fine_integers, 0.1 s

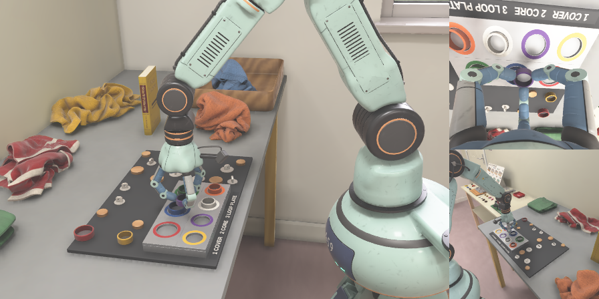R 406 -73 68, 1 0 -100, 76 66 1, 29, tips 0 -23 132, 19 11 132, -19 10 132. Base. Camera 484 840 633, -17 -88 -44, -98 20 -3
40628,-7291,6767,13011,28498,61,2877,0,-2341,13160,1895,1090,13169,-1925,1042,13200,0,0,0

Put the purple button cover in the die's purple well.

37915,-4739,5767,12936,28665,21,1404,0,-1984,13016,1185,726,12775,-1227,662,12854,-9,8,0
